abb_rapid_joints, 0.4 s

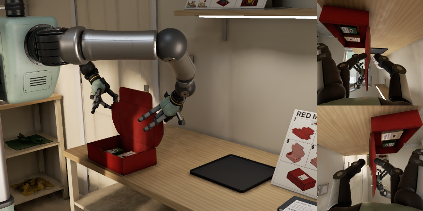R joints 94 54 -119 98 -27 25 -34, 565 -150 207, 10 70 -71, -99 10 -4, 22, tips 0 -22 145, 23 99 132, 0 18 147, -23 101 131. L joints 93 58 -116 92 -33 33 -43, 567 213 209, 8 -71 -70, 100 7 4, 18, tips 0 20 145, 23 -99 132, 0 -16 145, -23 -98 133. Torso joints 923. Base. Camera -541 -1432 685, 63 74 -24, 76 -65 -3
T_ROB_R: MoveAbsJ [93.7,53.7,-118.6,97.7,-26.6,25.1,-33.6], vmax, fine, tool0;
T_ROB_R: g_MoveTo 21.6;
T_ROB_R: Set_thumb [0.0,-21.7,144.7];
T_ROB_R: Set_index [23.0,99.4,132.0];
T_ROB_R: Set_middle [0.0,17.6,146.6];
T_ROB_R: Set_ring [-23.0,100.8,130.8];
T_ROB_L: MoveAbsJ [92.6,58.4,-116.0,92.4,-32.6,33.1,-42.7], vmax, fine, tool0;
T_ROB_L: g_MoveTo 17.6;
T_ROB_L: Set_thumb [0.0,19.6,144.7];
T_ROB_L: Set_index [23.0,-98.9,132.4];
T_ROB_L: Set_middle [0.0,-15.7,145.3];
T_ROB_L: Set_ring [-23.0,-98.1,133.1];
Set_torso [922.7];
Set_base [0.0,0.0,0.0];

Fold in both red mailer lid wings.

T_ROB_R: MoveAbsJ [93.0,53.0,-118.3,97.9,-26.1,24.1,-33.2], vmax, fine, tool0;
T_ROB_R: Set_thumb [0.0,-21.2,144.5];
T_ROB_R: Set_index [23.0,102.9,128.4];
T_ROB_R: Set_middle [0.0,18.7,147.0];
T_ROB_R: Set_ring [-23.0,102.7,129.1];
T_ROB_L: MoveAbsJ [91.9,58.0,-115.7,92.8,-32.0,32.2,-42.3], vmax, fine, tool0;
T_ROB_L: g_MoveTo 21.9;
T_ROB_L: Set_thumb [0.0,20.8,145.6];
T_ROB_L: Set_index [23.0,-102.4,128.9];
T_ROB_L: Set_middle [0.0,-19.0,146.0];
T_ROB_L: Set_ring [-23.0,-104.8,127.3];
Set_base [0.0,-0.2,0.0];
